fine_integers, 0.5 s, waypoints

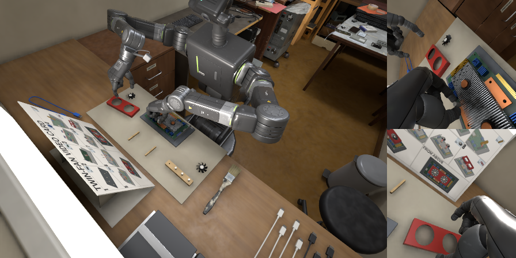R 480 -195 920, 0 1 -100, 100 0 0, 44, tips 15 6 124, 15 87 125, 6 44 74, -10 40 66, -21 39 60. L 455 -7 856, 20 0 -98, -1 100 0, 1, tips 15 -36 124, 17 -60 125, 7 -44 67, -10 -41 60, -22 -40 55. Base. Camera 786 416 1531, -48 -33 -81, -66 75 9
47951,-19532,92025,-22146,-22218,-124,4370,1487,648,12432,1463,8666,12549,619,4369,7409,-970,4028,6623,-2111,3900,5952,45527,-681,85587,-138,29369,7,55,1534,-3627,12396,1664,-5983,12508,666,-4380,6735,-970,-4129,6025,-2169,-4043,5458,0,0,0

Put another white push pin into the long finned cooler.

47937,-19543,92035,-22156,-22221,-114,4323,1484,659,12434,1473,8706,12548,620,4370,7420,-973,4034,6622,-2087,3893,5956,46433,1205,89141,-142,29362,8,480,1533,-3320,12396,1566,-6126,12508,666,-4380,6935,-970,-4129,6225,-2112,-3881,5826,-4,-14,-1
